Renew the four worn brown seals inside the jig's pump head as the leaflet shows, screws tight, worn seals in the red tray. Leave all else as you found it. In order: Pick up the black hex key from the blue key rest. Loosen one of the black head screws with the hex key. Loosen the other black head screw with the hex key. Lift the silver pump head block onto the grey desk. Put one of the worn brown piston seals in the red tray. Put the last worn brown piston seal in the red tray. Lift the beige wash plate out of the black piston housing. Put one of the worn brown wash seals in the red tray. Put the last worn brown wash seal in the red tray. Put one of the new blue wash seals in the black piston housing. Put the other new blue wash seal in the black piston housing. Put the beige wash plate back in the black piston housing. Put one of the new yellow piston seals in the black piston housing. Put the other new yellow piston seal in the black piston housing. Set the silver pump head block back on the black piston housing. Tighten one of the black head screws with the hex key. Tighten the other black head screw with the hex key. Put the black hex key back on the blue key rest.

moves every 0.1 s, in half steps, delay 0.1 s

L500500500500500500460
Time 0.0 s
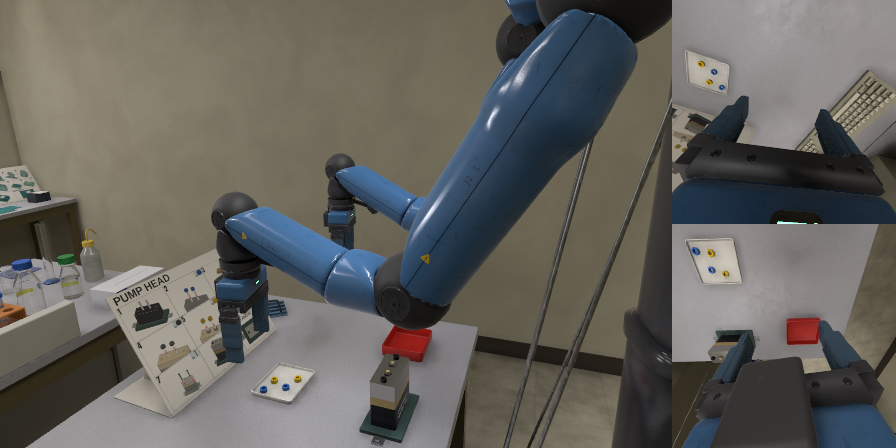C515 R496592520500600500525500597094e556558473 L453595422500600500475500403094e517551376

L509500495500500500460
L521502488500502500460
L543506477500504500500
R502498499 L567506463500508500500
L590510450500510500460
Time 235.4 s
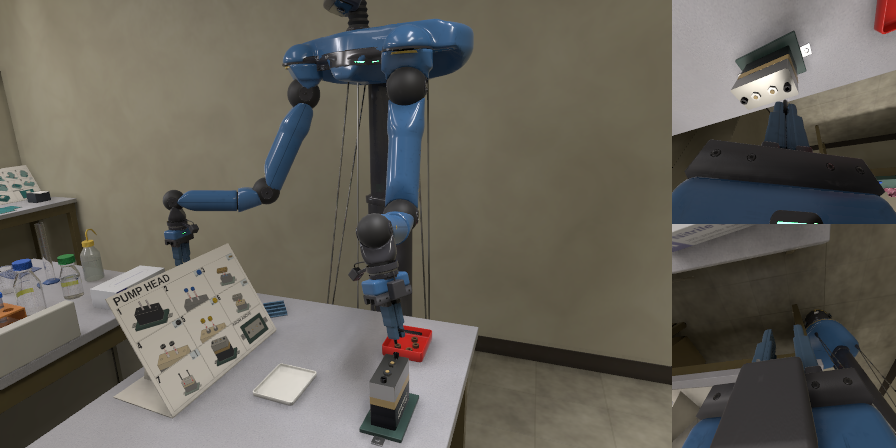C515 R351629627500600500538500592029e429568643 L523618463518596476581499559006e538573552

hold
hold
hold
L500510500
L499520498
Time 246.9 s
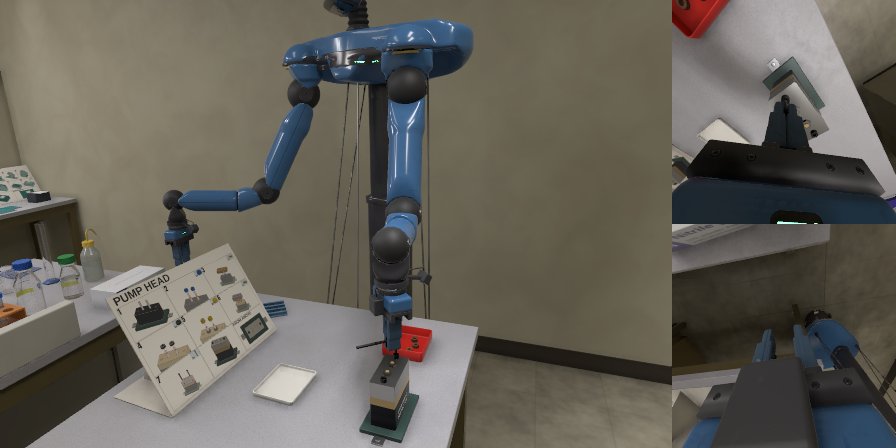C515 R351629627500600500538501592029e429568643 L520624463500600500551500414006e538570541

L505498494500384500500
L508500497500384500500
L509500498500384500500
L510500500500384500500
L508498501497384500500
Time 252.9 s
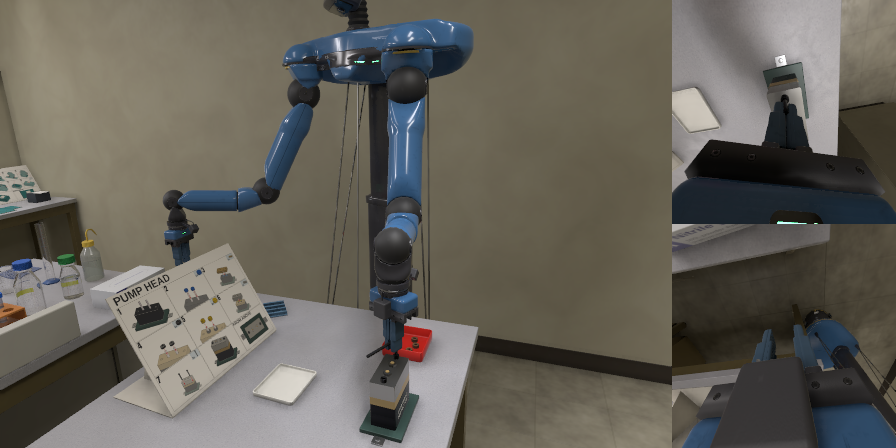C515 R351629627500600500538500592029e429568643 L521624462500600501583501444006e538569540

L509498498500386500500
L508498501500386500500
L508500501499384498500
L508500504495384496500
L506498505491384495500
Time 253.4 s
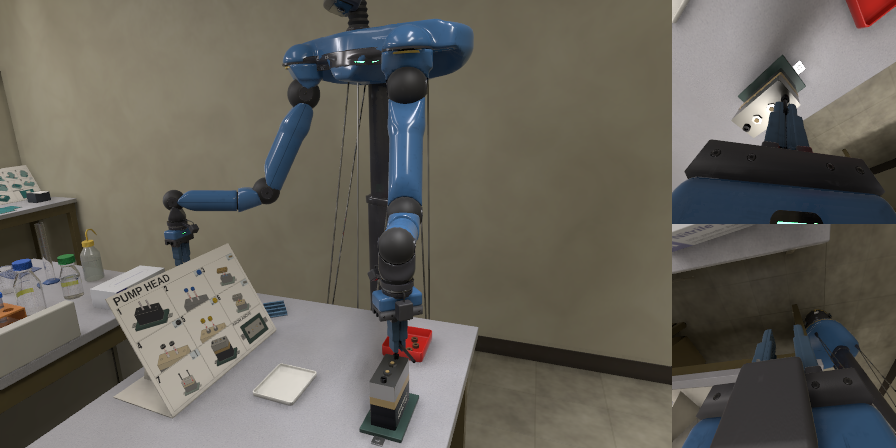C515 R351629627500600500538500592029e429568643 L523624462501600499588500548006e539570541

L505498506490384490500
L503500508491384489500
L502500509493384488500
L501500507497384487500
L499500506502386486500
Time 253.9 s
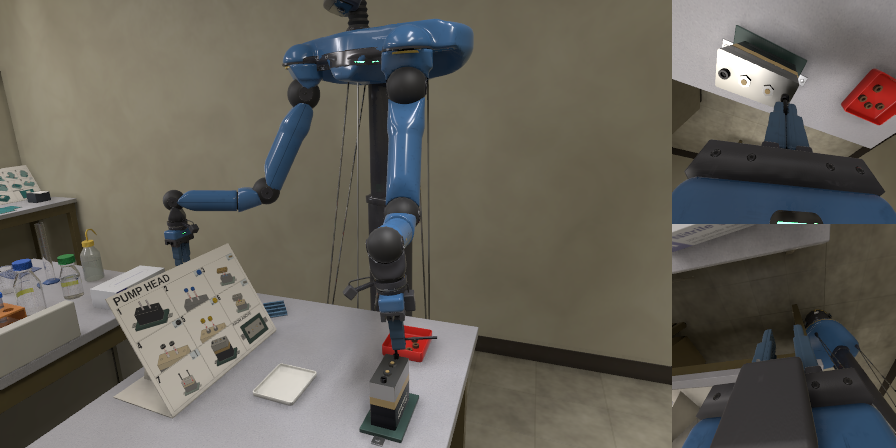C515 R351629627500600499538501592029e429568643 L524624464514599501496500600006e536570541

L498502504503392488500
L497504502501432494500
L498506501497476502500
L504508502488498520500
L505508504480502533500
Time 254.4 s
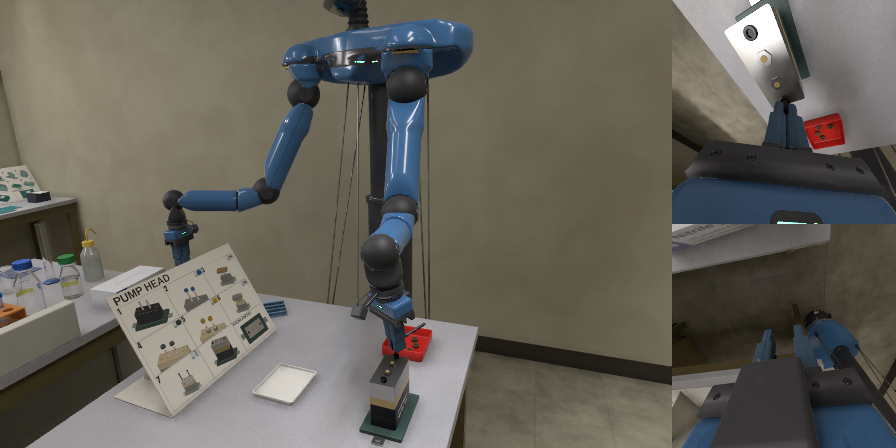C515 R351629627500600500538500593029e429568642 L524626465510599506447500585006e537569539

L504506502486500524500
hold
hold
hold
L500500497500550500500
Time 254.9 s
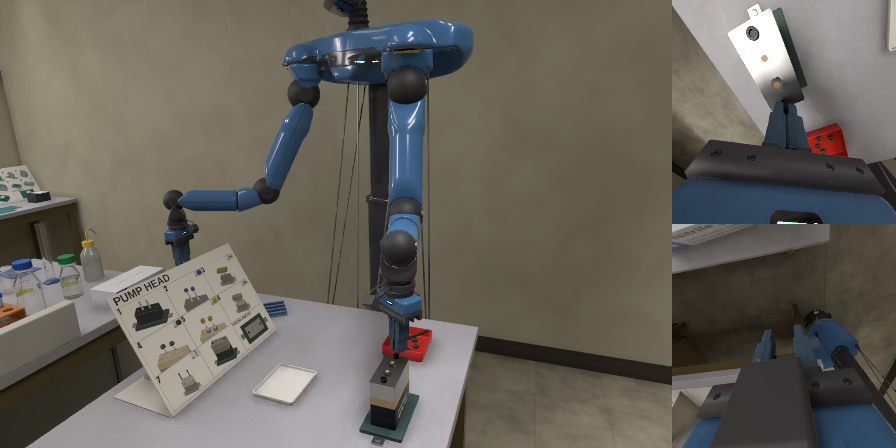C515 R351629627500600500538500592029e429568643 L524626465500600500447500585006e539571544

L502500493500598500500
L501500492500614500500
L499500493500614500500
L497500492500616500500
L497500492500616500500
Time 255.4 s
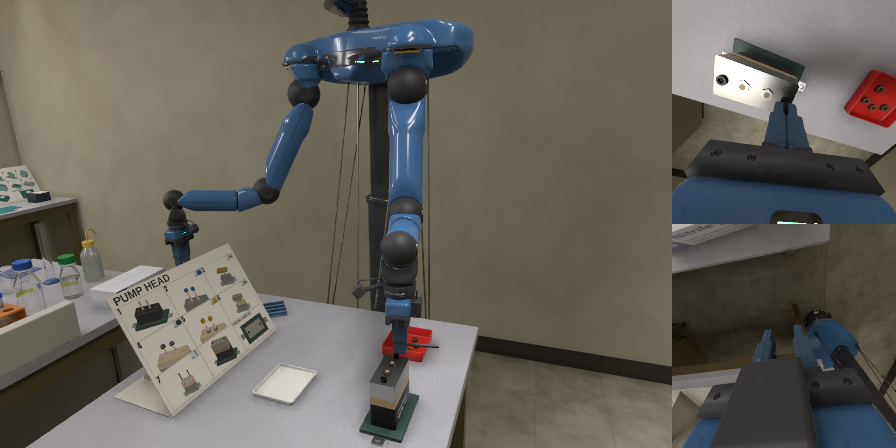C515 R351629627500600500538500592029e429568642 L524626463500600500545500589006e539570542

L495500494500614500500
L494500495500614500500
L492500496501616502500
L492500499501616502500
L491500502498616501500
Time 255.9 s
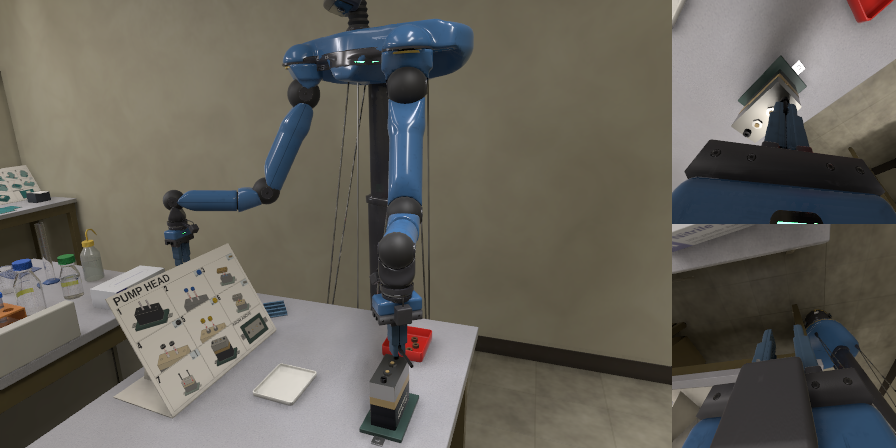C515 R351629627500600500538501592029e429568643 L522627462500600501600500501006e538569540

L492500503498616501500
L494500505500616500500
L494500505500616500500
L495500506500614500500
L496500508500616500500
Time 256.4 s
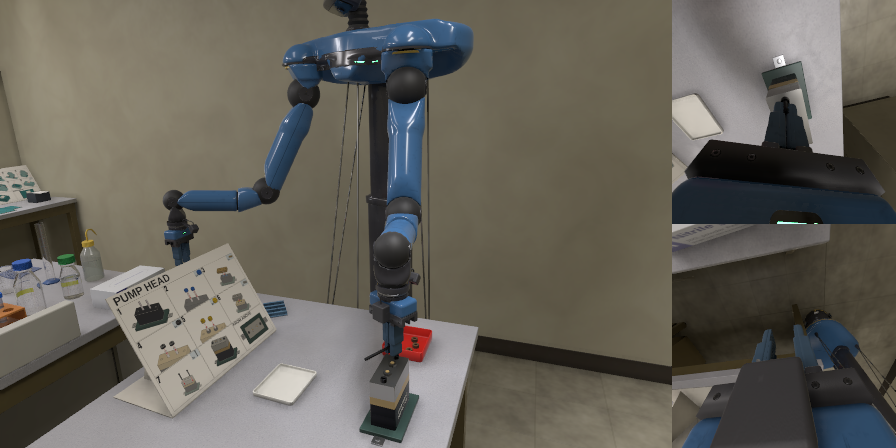C515 R351629627500600499538501592029e429568643 L520627463500600500546500411006e538570541

L499500508500616500500
L500500510502616499500
L502500509502616499500
L503500508500616500500
L505500506501614502500
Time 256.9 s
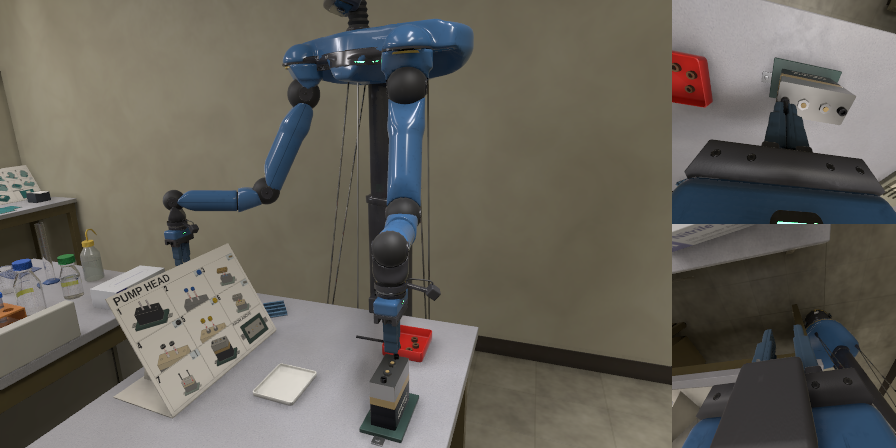C515 R351629627500600500538500592029e429568642 L521627465501600500441500419006e538571543

L506500505500616500500
L508500504500616500500
L508498501500608500500
L506490501500566500500
L501484502500514500500
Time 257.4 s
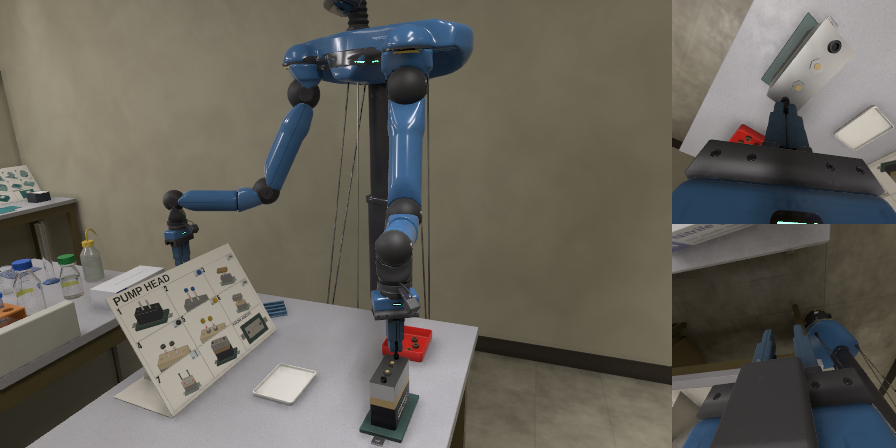C515 R351629627500600500538500592029e429568643 L522626466500600500400500500006e539571544

L497486500500454500500
L494494499500408500500
L492500496500390500500
L492500496500386500500
L494500495500384500500
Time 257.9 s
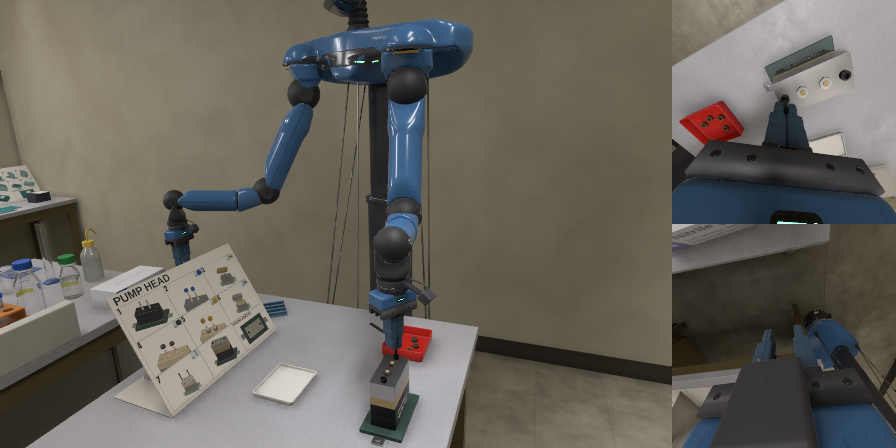C515 R351629627500600500538501592029e429568643 L521624466500600500429500429006e538571544

L497500492500384500500
L498498491500384500500
L499498493500384500500
L501500492500384500500
L504500492500384500500
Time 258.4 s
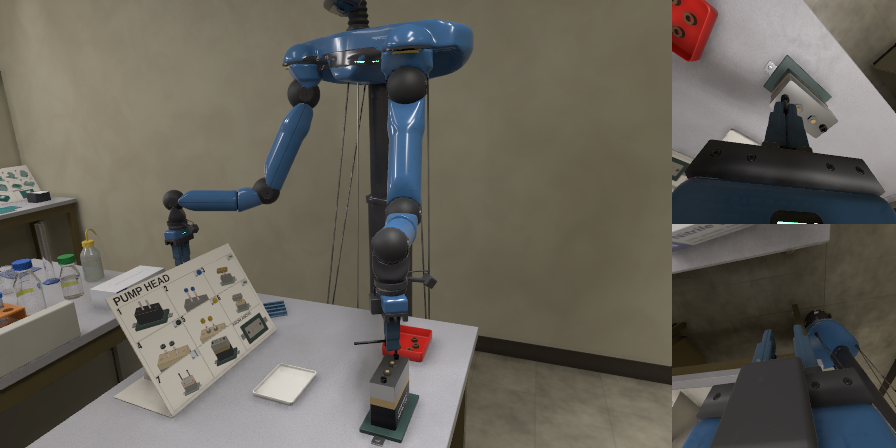C515 R351629627500600500538501592029e429568643 L520624463500600500531500405006e538570541

L505498494500384500500
L505498494500386500500
L506500495500386500500
L509500498500384500500
L508498501500384500500
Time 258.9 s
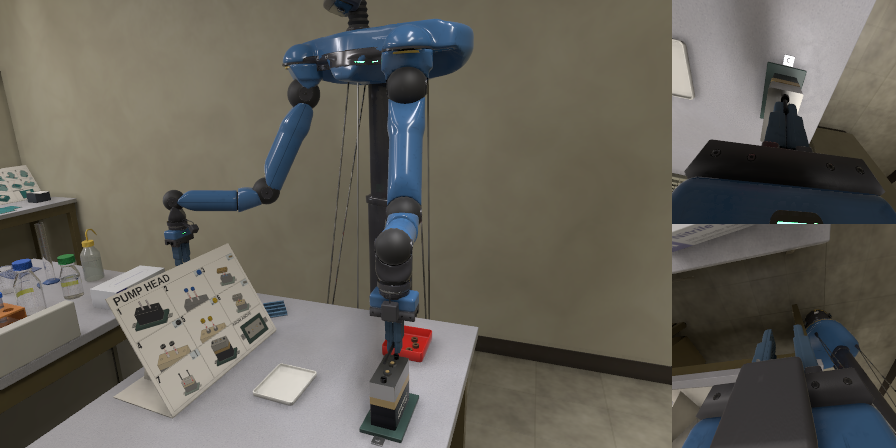C515 R351629627500600500538500592029e429568643 L522624462500600500599500484006e538569540

L508498501498384501500
L508500504493384498500
L506500505491384495500
L505498506490384490500
L503498508491384489500
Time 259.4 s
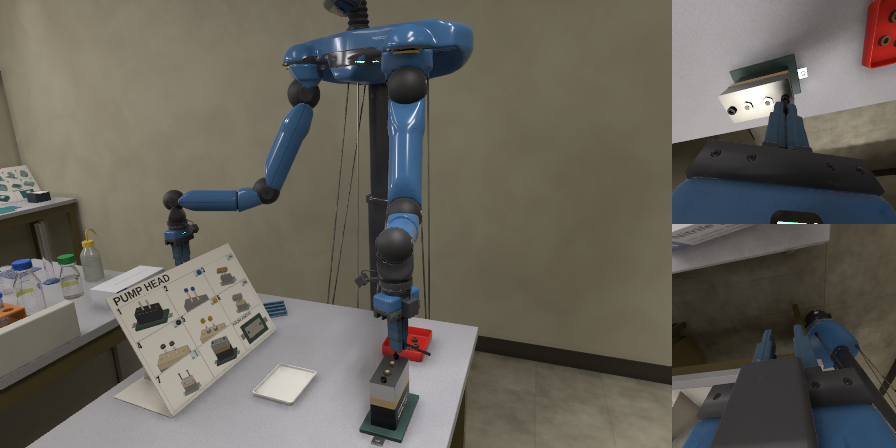C515 R351629627500600500538501592029e429568643 L524624463505600496558500581006e538571543

L501500507495386486500
L501500507497384487500
L499500506500384487500
L498502504503392488500
L498504504502432493500
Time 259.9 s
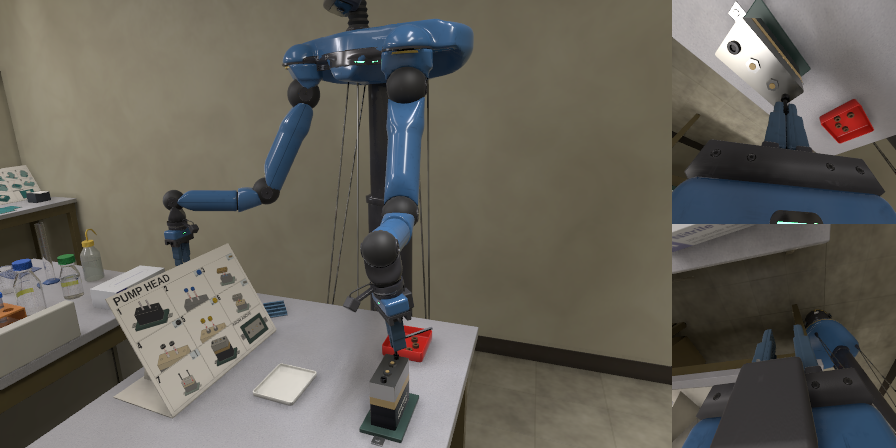C515 R351629627500600500538500592029e429568643 L524625465517598508456500590006e535568537

L500506503497476502500
L502508503488496520500
L504508502480502533500
L504506502486502524500
hold
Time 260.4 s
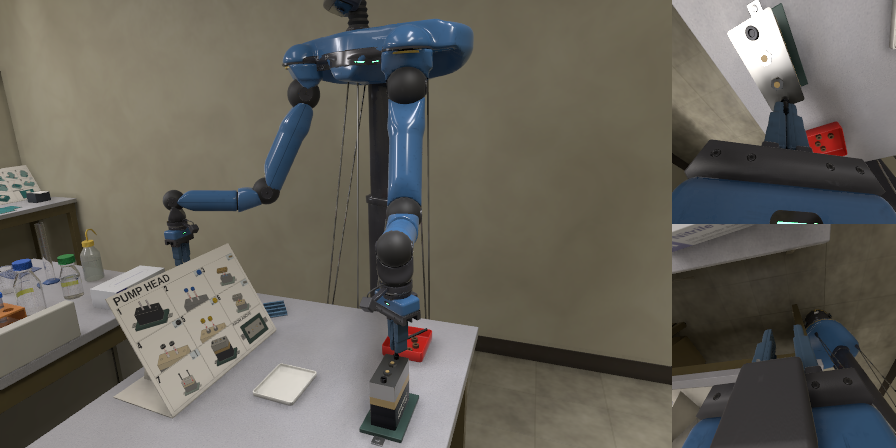C515 R351629627500600499538501592029e429568643 L524626465500600499447501585006e539571544

L500502500500500500500
hold
L500500500
L500500500500508500500
L502500496500548500500
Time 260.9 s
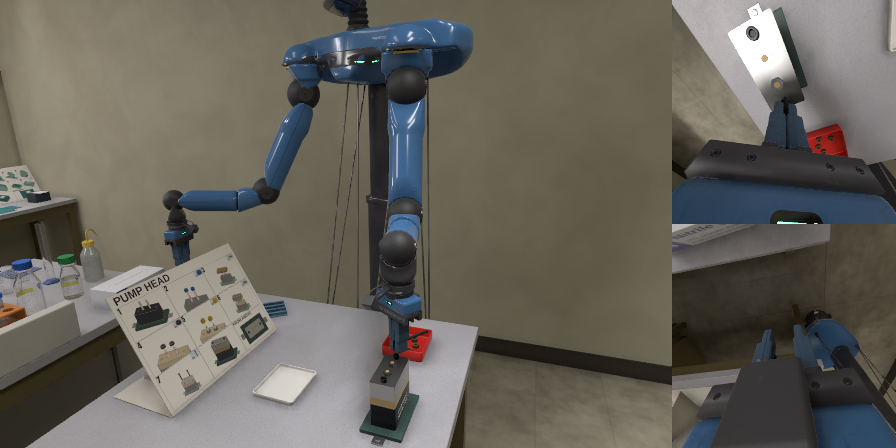C515 R351629627500600499538501592029e429568642 L524627465500600499449501586006e539571544

L502500493500592500500
L501500492500612500500
L498500491500614500500
L497500492500614500500
L497500492500614500500
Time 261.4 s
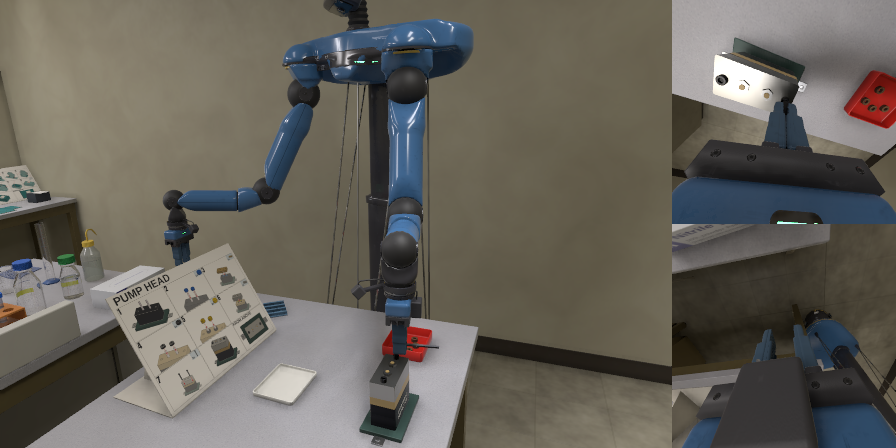C515 R351629627500600499538501592029e429568643 L524627463500600500544500590006e539570542

L495500494500616500500
L494500495500616500500
L492500496500614500500
L492500499500614500500
L491500502501616502500
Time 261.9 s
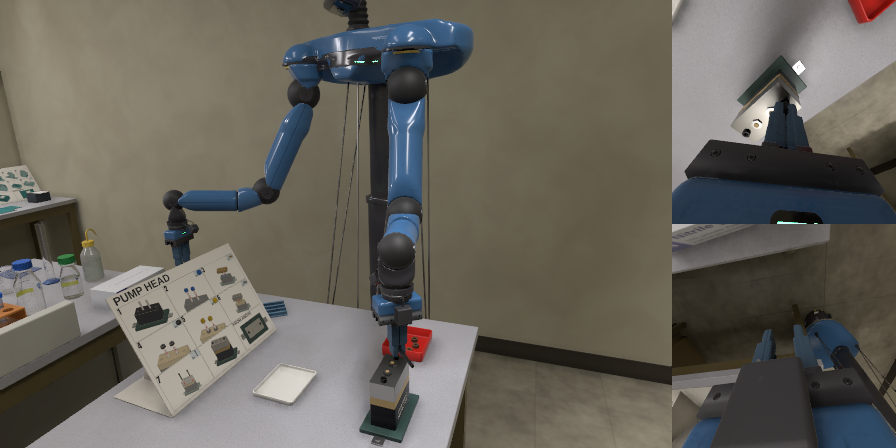C515 R351629627500600500538501592029e429568643 L523627462500600500599500513006e539569540

L492500503501614502500
L492500503500614500500
L494500505500614500500
L495500506500614500500
L496500508501614502500
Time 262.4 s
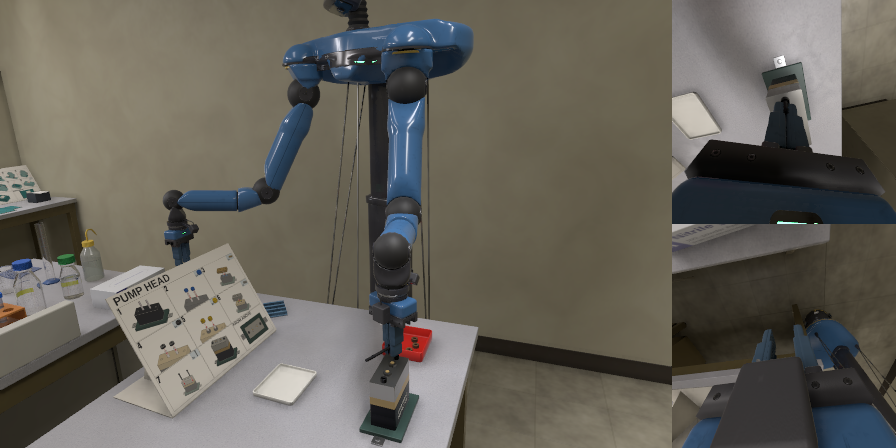C515 R351629627500600499538501592029e429568643 L521627463501600500557500418006e538570540

L499500508501614502500
L500500510500616500500
L502500509500616500500
L503500508500614500500
L505500506501614502500
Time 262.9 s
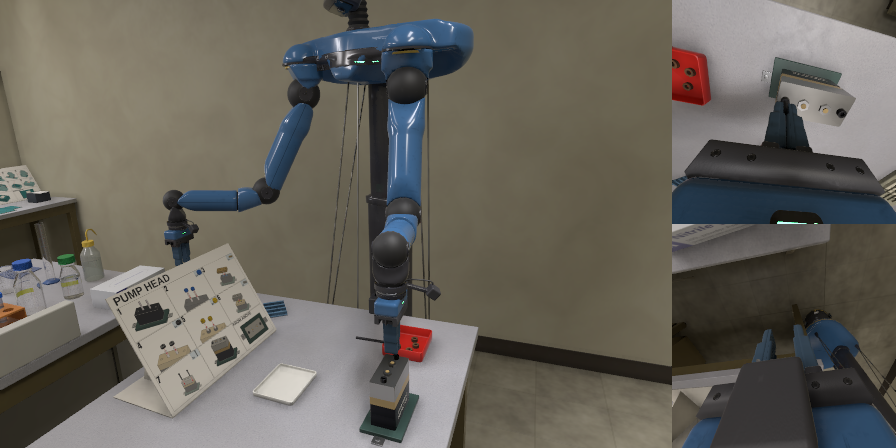C515 R351629627500600500538501592029e429568642 L521627465501600500444500417006e538571543

L506500505500614500500
L508500504500614500500
L507498502500608500500
L506492501500566500500
L501484502500516500500
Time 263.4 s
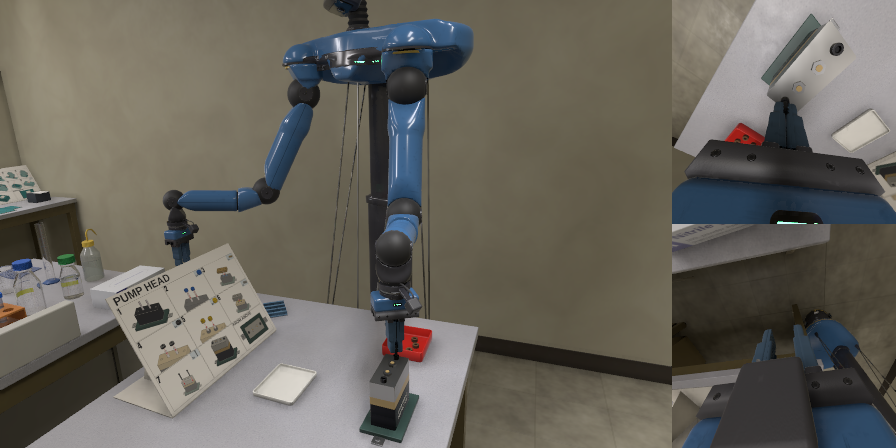C515 R351629627500600500538500592029e429568643 L522626466500600500400500496006e539571544

L497486500500456500500
L494494499500410500500
L493498498505392504500
L494498495511388507500
L495500491510386510500
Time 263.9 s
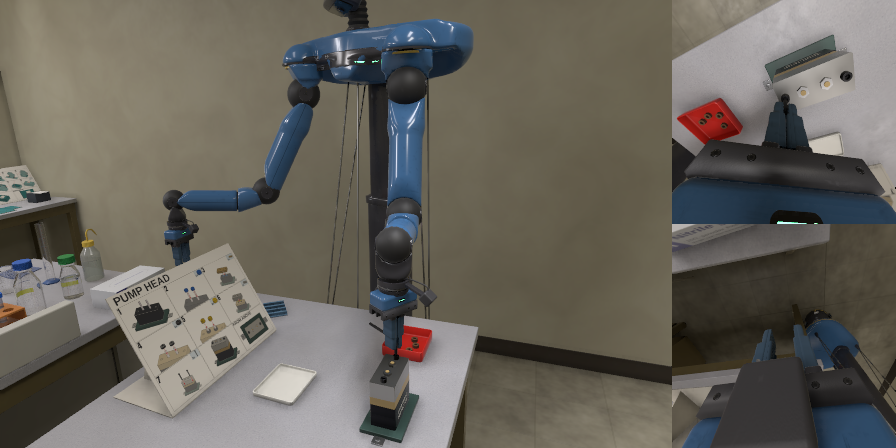C515 R351629627500600499538501592029e429568643 L521624466497600503431500428006e539570542

L498500491507388512500
L499500493504388512500
L501500494503388513500
L502500496498388514500
L503500498497394512500
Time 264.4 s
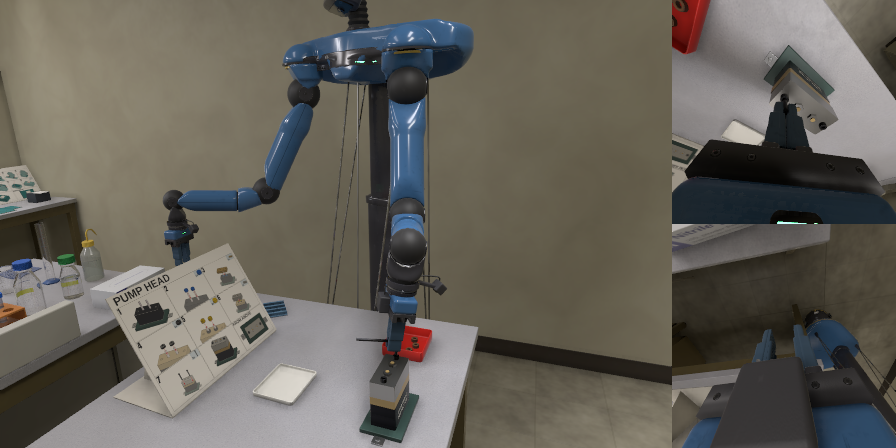C515 R351629627500600500538500592029e429568643 L521625463484599495530500405006e541572545

L503504498498434507500
L502506499
L500504500502498496500
L500504500507500489500
L497506500514500479500
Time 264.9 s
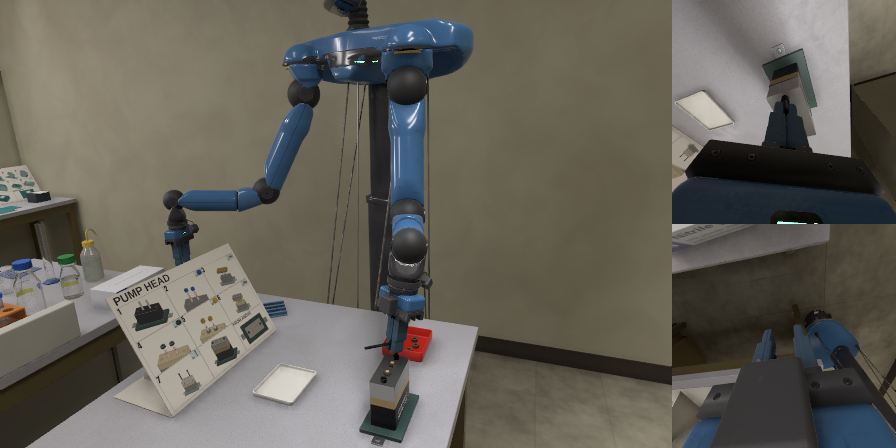C515 R351629627500600500538501592029e429568643 L521626463487599491556500417006e541572547

L496506498519500472500
L497504500512500480500
hold
L500500500
hold
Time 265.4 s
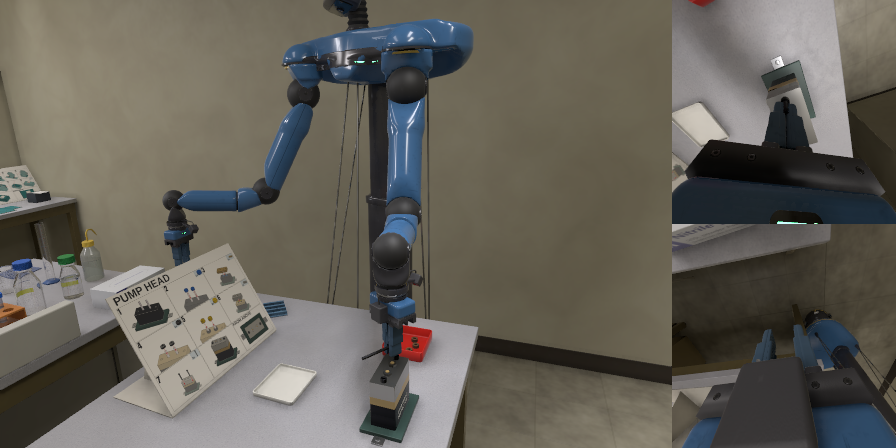C515 R351629626500600500538500593029e429568642 L520627463501600500556500417006e538570541

L500500500500508500500
L500500503500544500500
L498500507501584502500
L498500507500602500500
L499500508500602500500
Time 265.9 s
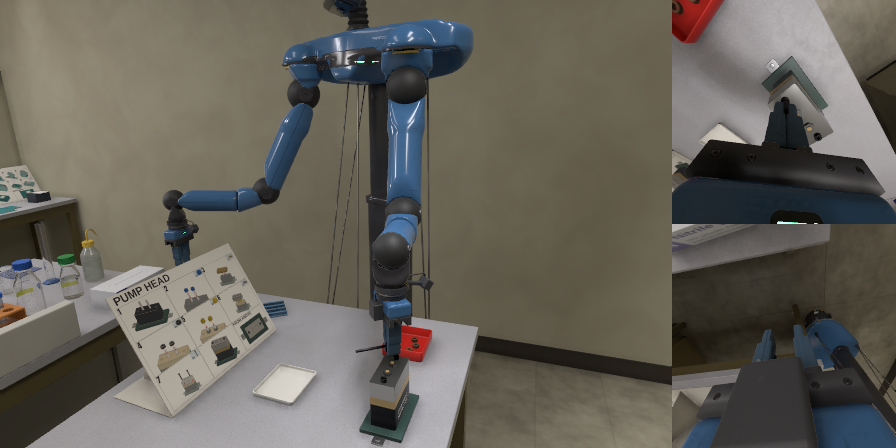C515 R351629627500600500538500592029e429568643 L520627464500600500517500401006e538570541

L501500507500592500500
L502500506500578500500
L501500504500562500500
L502500503500546500500
L501500502498528501500
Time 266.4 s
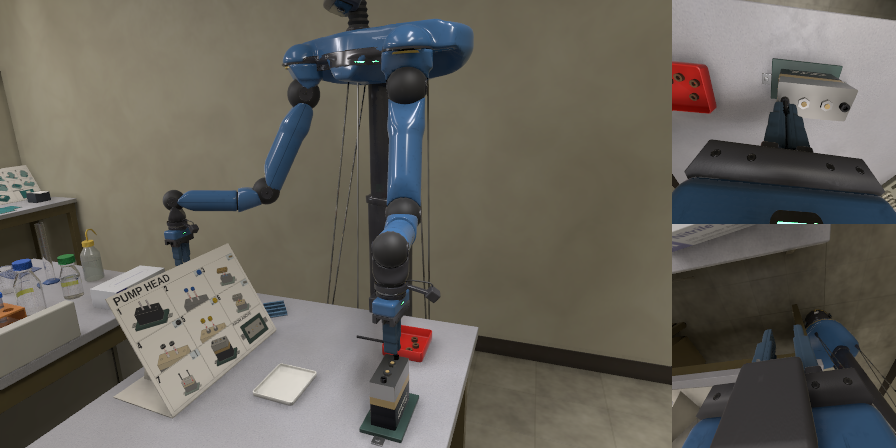C515 R351629627500600500538500592029e429568642 L520627465501600501446501416007e538570543

L501500502498512501500
hold
hold
R511500491496496498497 L500498500500482500500
R525498483489492496500 L499496498500462500500
R547496469478486492500 L499486498498474501500
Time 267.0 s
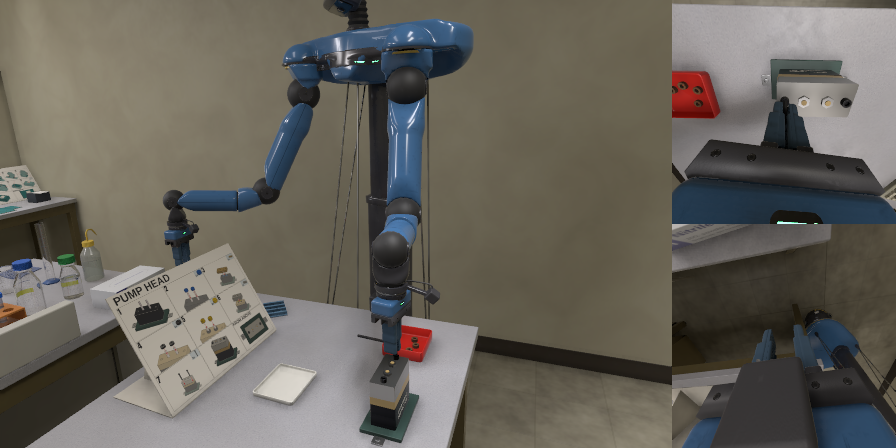C515 R352629625501600497536502593029e431569643 L520627465501600501452501412006e538570542

R567496453466480486500 L500472500498492501500
R586496441458474482500 L498456507
R598492434451470482500 L493448518500498500500
R592490439452474484500 L481462540500494500500
R576492448457478488500 L471480563500490500500
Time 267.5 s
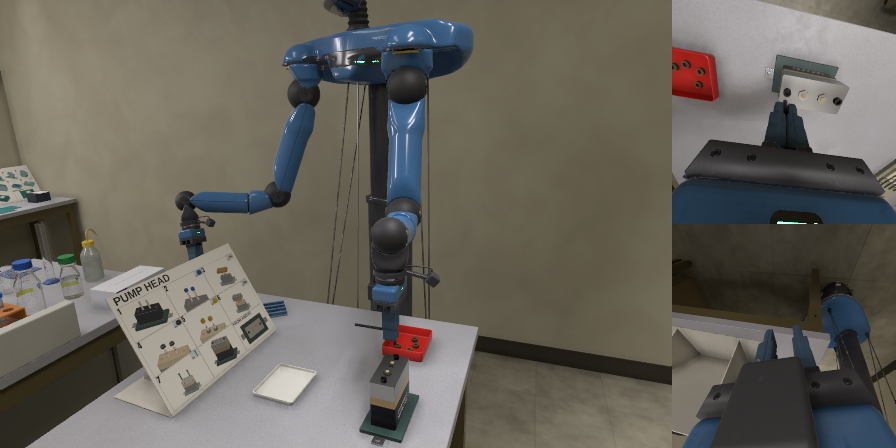C515 R374628611519592465518532593026e443573646 L519617468500600500461500408006e538572546

R558494460467484493500 L459496587500486500500
R547494469472490494500 L452504601502484499500
R553492467465490494500 L449506608503484500500
R565490460458488495500 L449506608501482502500
R568488457455488497500 L448506606501482502500
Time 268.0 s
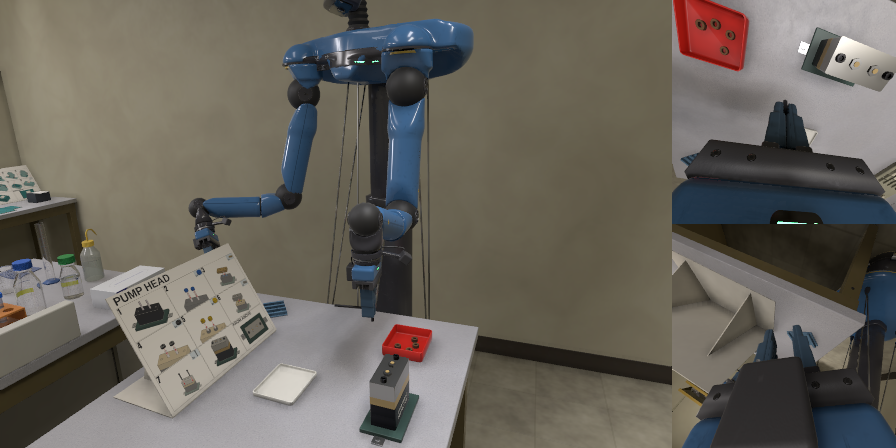C515 R388626601530576443510557581026e450575647 L508616490501600500472500404006e539576561

R563486461454490500500 L445508606501482502500
R551488471462494499500 L440508602501482502500
R543490477466498501500 L434508602501484502500
R549490475455500504500 L429506598501484502500
R559486472442502504500 L428506596501482502500
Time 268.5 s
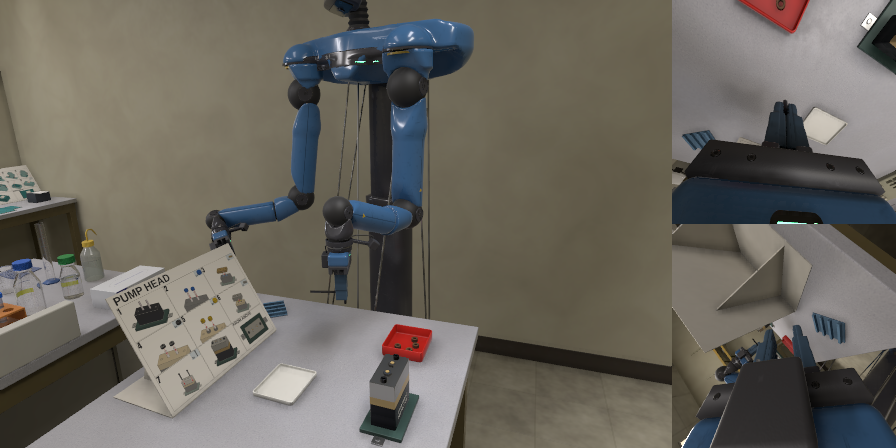C515 R406623591536546419504586550026e463577650 L490618522500600500490500401006e546577576

R559482475439506507500 L427506595503482500500
R551480481441510508500 L426508593503482500500
R537486489455508507500 L422508591501482502500
R522492496472506504500 L419506591501484502500
R510496497 L415506589501484502500
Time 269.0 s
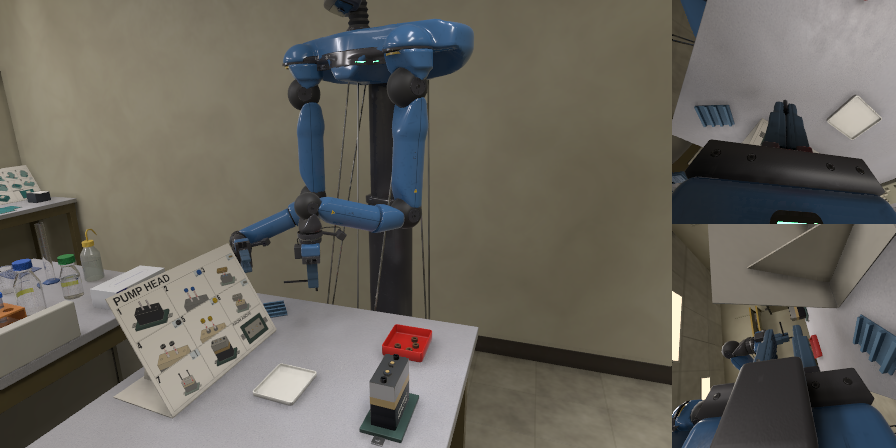C515 R419619586529503404500600503026e471577651 L470620547501600500507500400006e541577574

R502498499497500500500 L415508586501482502500
L417506585501482502500
L418506584503484500500
L424504574503486500500
L435502563501488502500
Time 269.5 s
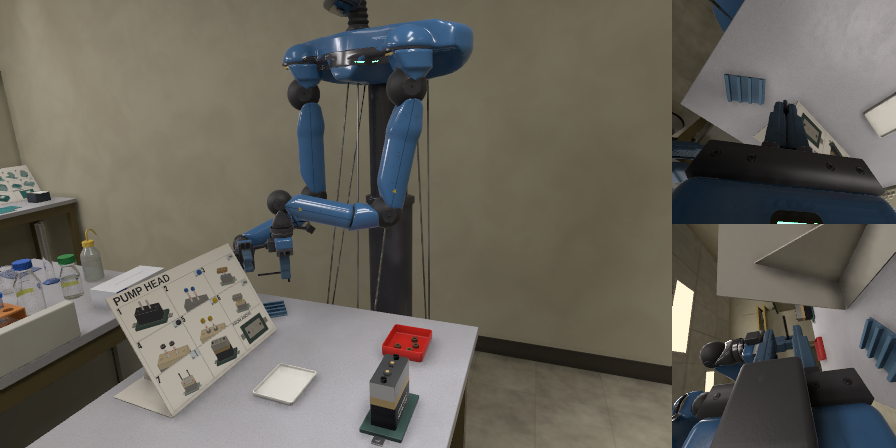C515 R420618586528500404500600500026e471577651 L447622570501600500522500403006e524574575

L455502543501490502500
L472502526500494500500
L487500513
hold
hold
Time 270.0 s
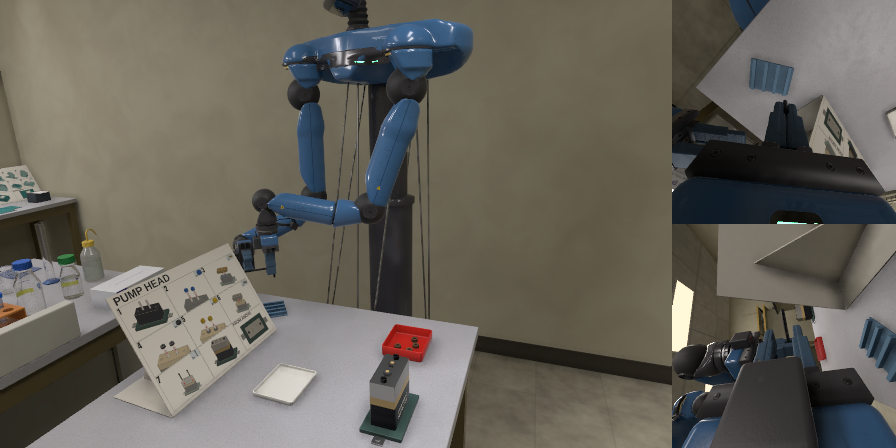C515 R420618586528500404500600500026e471577651 L438623578501600500528500404006e517573576

hold
hold
R504500489
R508500478
R512500463
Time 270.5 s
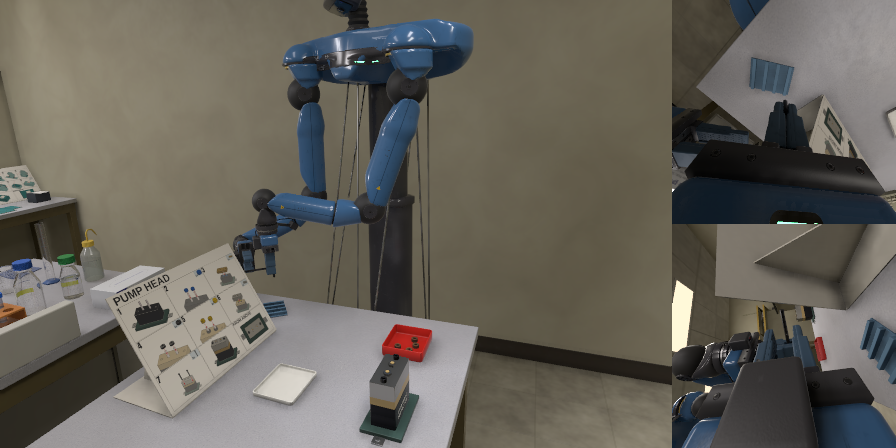C515 R420618584528500404500600500026e472577651 L438623578501600500528500404006e517573576

R514500453
R514500459
R511500471
R507498479
R505498486498500501500
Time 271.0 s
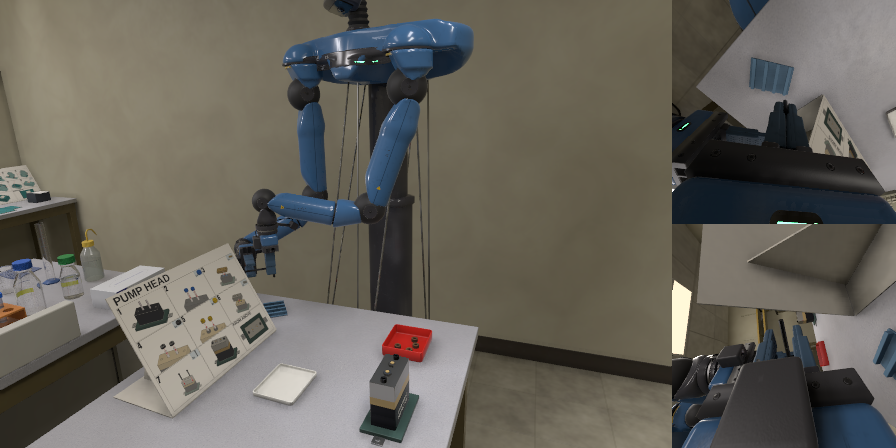C515 R424618574528500404500600500026e472577652 L438623578500600500528500404006e517573576

R502500493
hold
hold
R500500500500500500474
hold
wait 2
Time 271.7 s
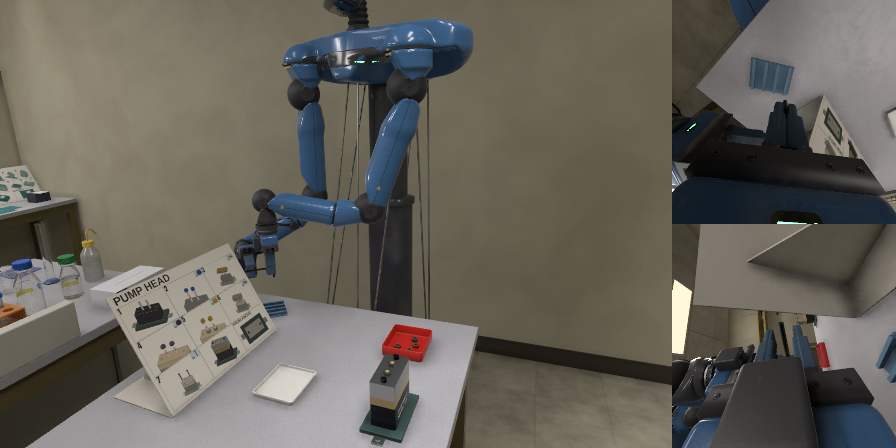C515 R424618573528500404500600500019e472577652 L438623578500600500528500404006e517573576

hold
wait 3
L500498500500500500518
hold
hold
hold
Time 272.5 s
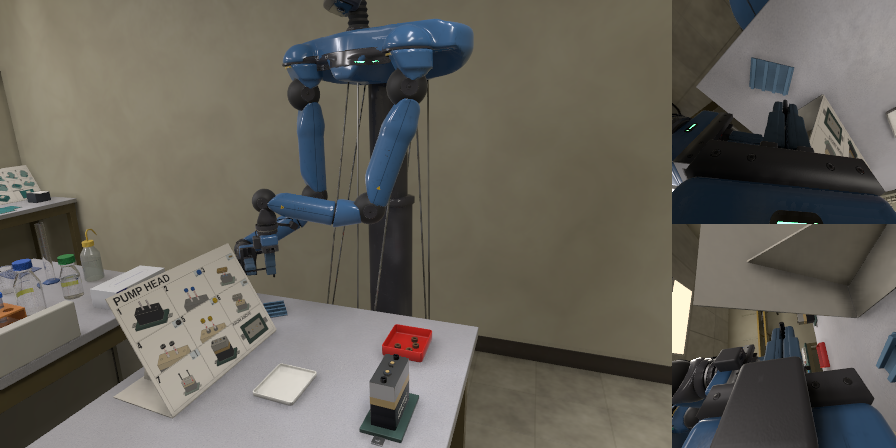C515 R424618573528500404500600500006e472577652 L438623578500600500528500404015e517573576

hold
hold
L500494500
L500484500
L502470499
L505460496500498500500
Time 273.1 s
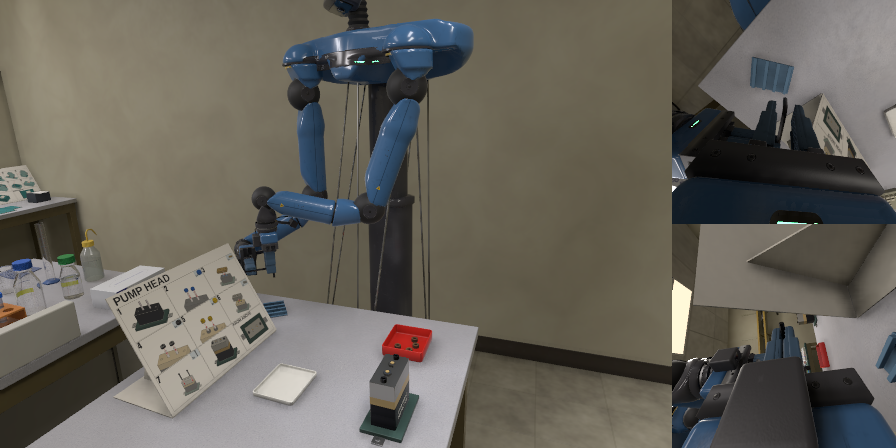C515 R424618573528500404500600500006e472577652 L438619578500600500528500404024e517572576

R499498506 L515464486500494500505
R496498518 L532482473500490500500
R500502526504496502500 L550498456500484500500
R511508527509488508500 L567506440500476500500
R533516517518476517500 L577508430500472500500
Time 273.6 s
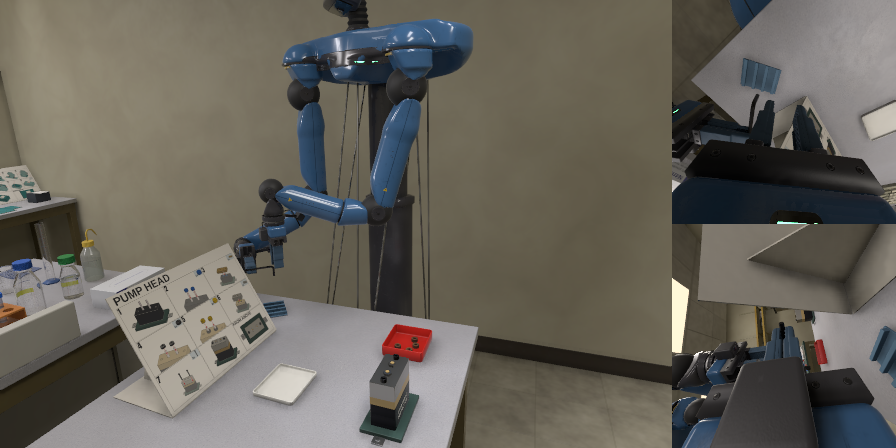C515 R424619578532503405497600503006e472577651 L449615569500600500540500409029e526575574

R560524499528464524500 L584508425500472500500
R574530491535454531500 L585508424500472500500
R575534492537450537500 L586510425499470498500
R563532499534454537500 L578510431499472498500
R545526506527462532500 L566508441499478498500
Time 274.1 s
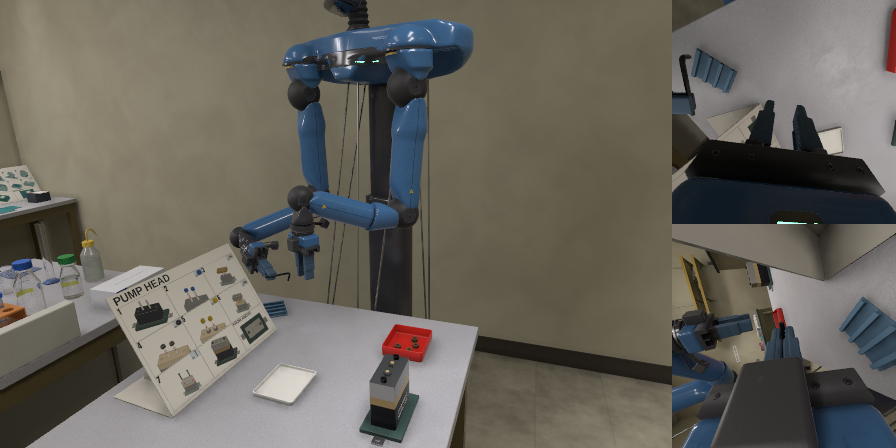C515 R442627577559544432461589524006e474577654 L472617549500600501564501423029e545577575

R532522508520466530500 L548506455497484500500
R524524512519466531500 L532504470497488500500
R521526514523464536500 L518502484
R517528515523458543500 L505500494500498500500
R508526514520458542500
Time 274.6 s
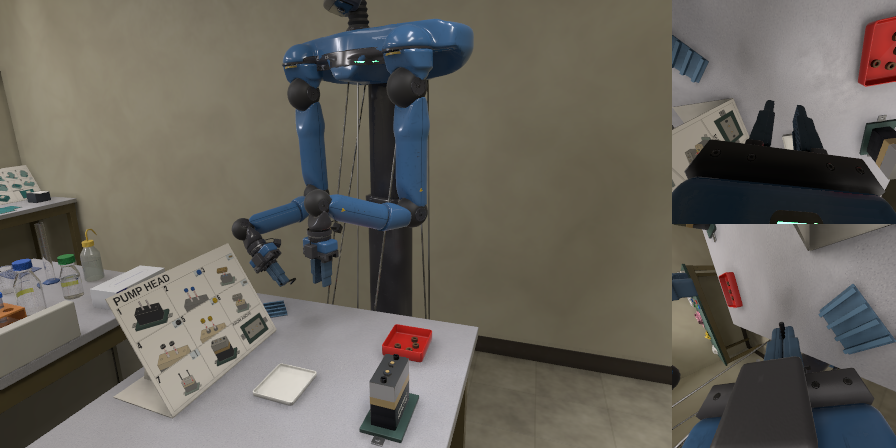C515 R449635581556575465426565520006e473577655 L480618542499600500571501429029e549577578

R500522513516464541500
R492524509516464543500
R485528504514460550500
R479526499513458553500
R475524494510458553500
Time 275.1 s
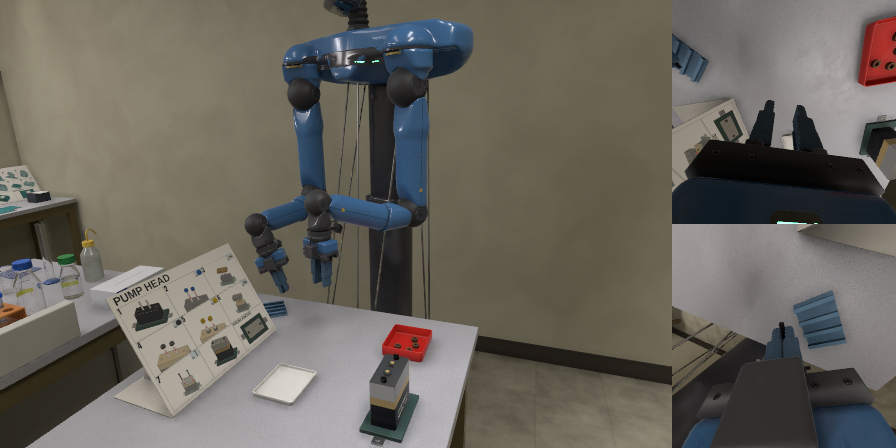C515 R446642582524597494403524493006e471577656 L480618542500600500571501429029e549577578

R477518493509466544500
R484512495505478529500
R490506497502488516500
R497502500501496507500
hold
